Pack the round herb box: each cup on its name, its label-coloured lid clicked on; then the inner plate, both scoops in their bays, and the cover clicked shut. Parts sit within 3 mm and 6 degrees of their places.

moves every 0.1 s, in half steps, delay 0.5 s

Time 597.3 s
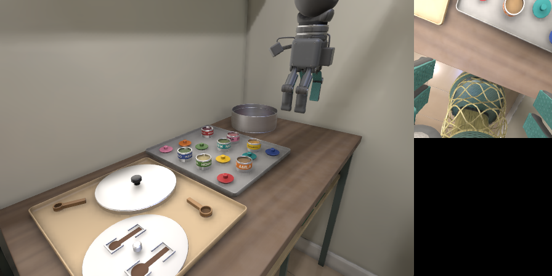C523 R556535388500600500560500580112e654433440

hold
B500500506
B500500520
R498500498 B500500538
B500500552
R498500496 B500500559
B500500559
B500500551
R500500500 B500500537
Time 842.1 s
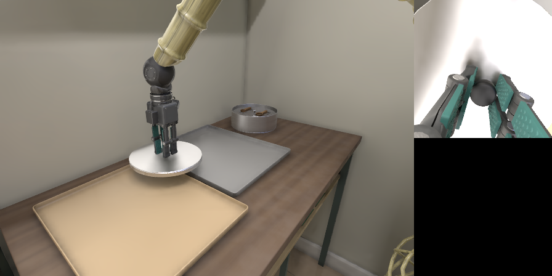C523 R470575420500600500574500433027e545431389

R570484585502500500500e536472559
R570486585e538476561
R570484585e540478559
R570486585e540480559
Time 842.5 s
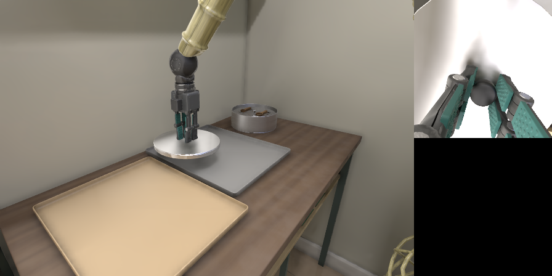C523 R485572439500600499574500433027e552422402

R572484585e542482559
R570484583e542484557
R572486583e544486557
R570486585
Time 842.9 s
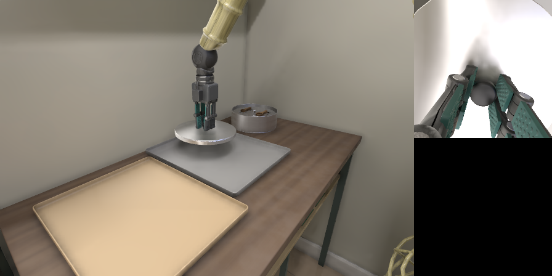C523 R501570457500600500574500433027e561416416

R570488585
R570488583
R570490583
R570490583
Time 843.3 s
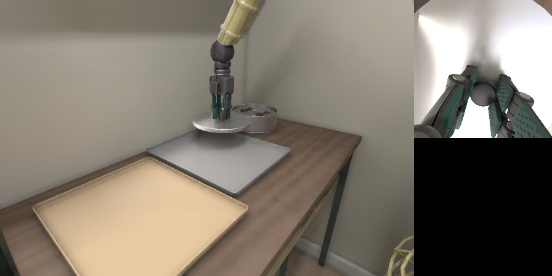C523 R517567476500600500574500433027e571412430

R570492583e550500554
R568494583e548504554
R563498577e543506549
R555502566
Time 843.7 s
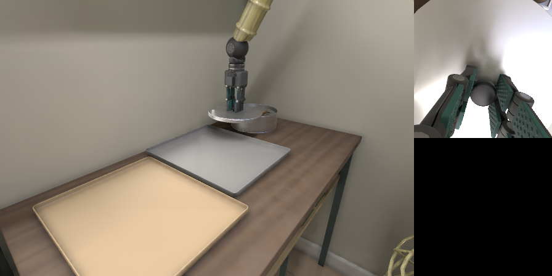C523 R533565494500600499574500433027e581410443

R544506553
R535508541
R522510526
R511510513
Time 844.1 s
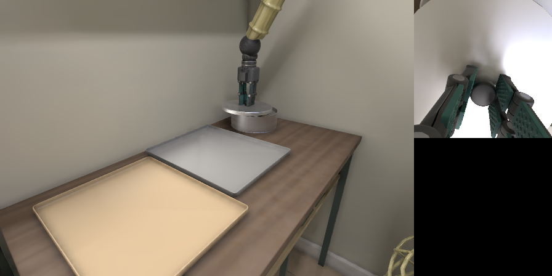C523 R548564512500600499574500433027e592410455

R504506504
hold
hold
hold
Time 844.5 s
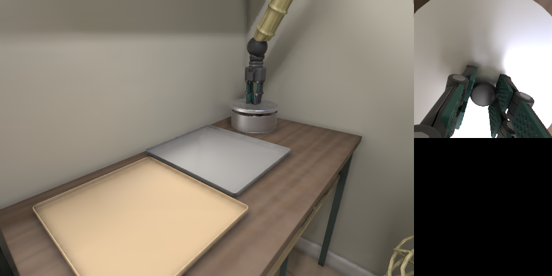C523 R558566523500600499574499433027e599412463

hold
R500498496
R502502494
R502506494
R500508496502500498500
R498508498
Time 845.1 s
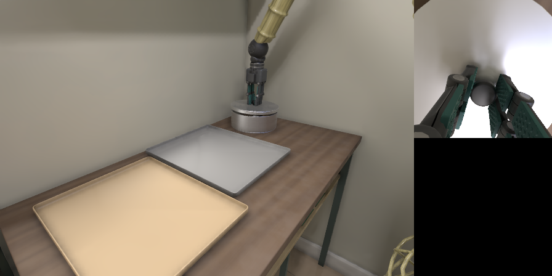C523 R559568524500600500574500433027e599413465

R498506498
R500506498500500498500
R502508498
R500510498
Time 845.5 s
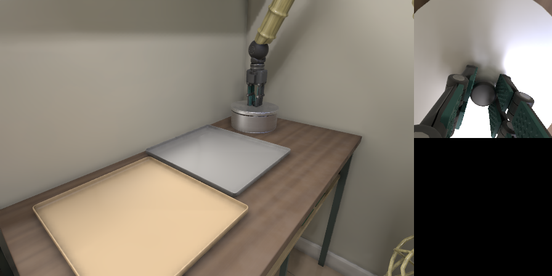C523 R559569524500600500574500433027e599414465

R500508498
R500498498
hold
hold
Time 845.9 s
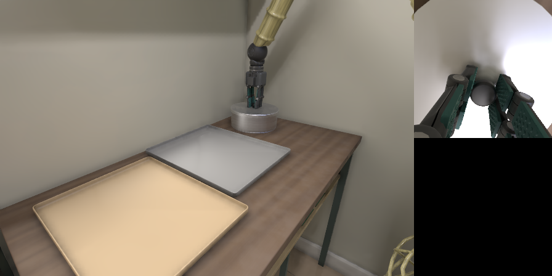C523 R559571524502600500574499433027e596415465

hold
hold
hold
R500504500
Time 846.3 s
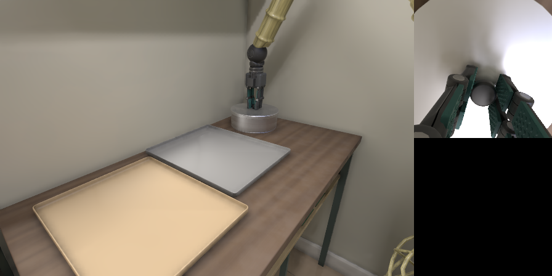C523 R559572523502600500574499433027e595416465

R500510500
R500516500
R500524500
R500530500
R500532500
R500530498
R500526498
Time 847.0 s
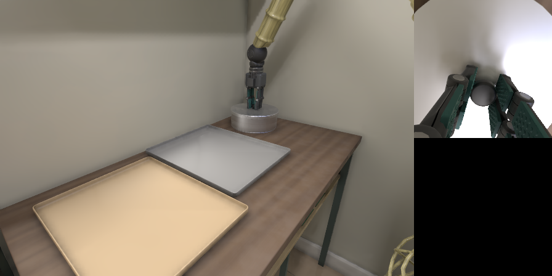C523 R559572523502600501574499433027e595416465

R500512498500500498500
R500500498
R498496498
hold
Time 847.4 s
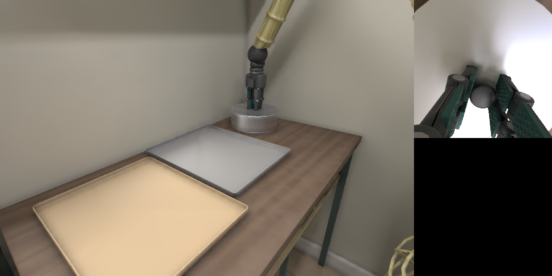C523 R559573524501600501574500433027e595417466

R498496498
hold
R498496498500500498513
hold
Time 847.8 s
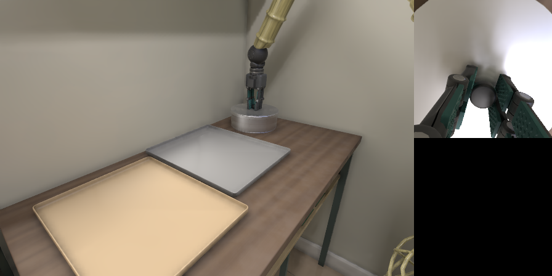C523 R559573524501600501574500433027e595416465

hold
hold
hold
R502490500
R500476498
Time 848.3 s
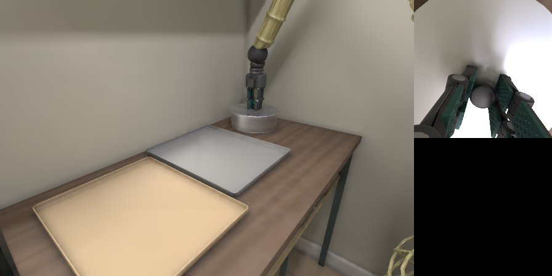C523 R559573524501600501574500433033e595416465

R500454498
R500434496
R495418486
R488414469500500500530e526448450
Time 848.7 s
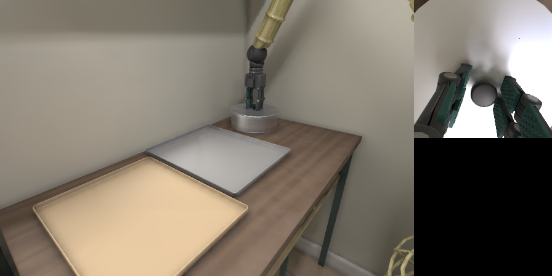C523 R558573524502600501574499433040e594416465

R480426446
R471444426498500502500
R466464417
R468474420
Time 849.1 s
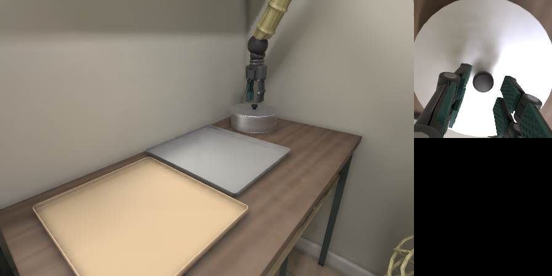C523 R558562523502600501574499433040e597411460

R473482432
R478486442
R487490461
R490494477498500502500
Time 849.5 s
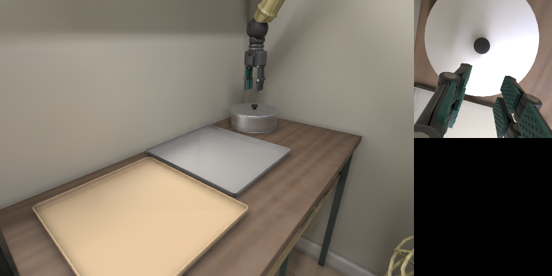C523 R553547511501600501574500433040e601400448

R495496490
hold
hold
hold
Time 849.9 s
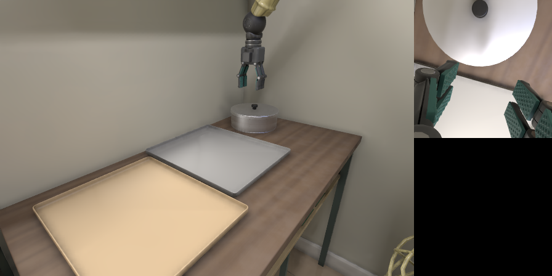C523 R547544497501600501574500433070e598396436

hold
hold
hold
hold
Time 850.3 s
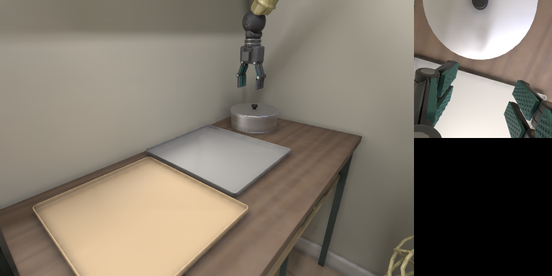C523 R546543495500600500574500433070e598395435

hold
hold
hold
hold
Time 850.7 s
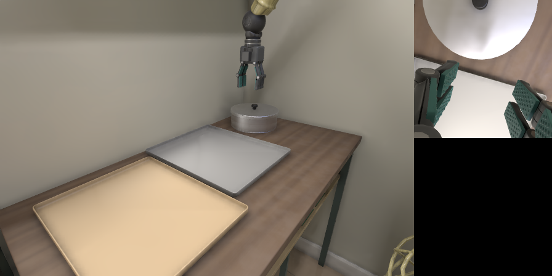C523 R546543495500600500574500433070e598395435

hold
hold
hold
hold
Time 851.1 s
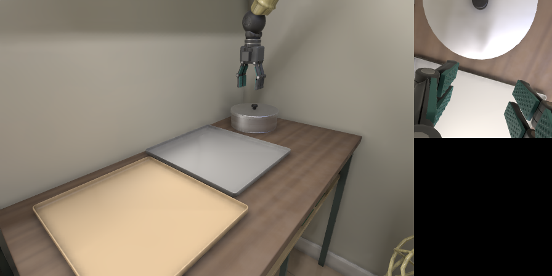C523 R546543495500600500574500433070e598395435

done
